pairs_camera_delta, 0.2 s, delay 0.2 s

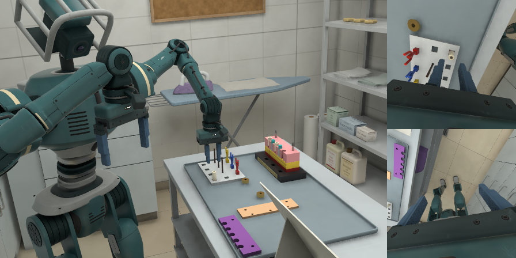R -155 50 924, 6 94 33, -62 30 -73, 110. L 76 114 1525, 6 94 33, -97 14 -22, 31. Base. Camera 1573, -6 -94 -33

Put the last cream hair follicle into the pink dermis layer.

R: position x=+0 y=+0 z=+0 | L: position x=+2 y=+38 z=+14 | base forward=+0 left=+0 turn_left=+0.0
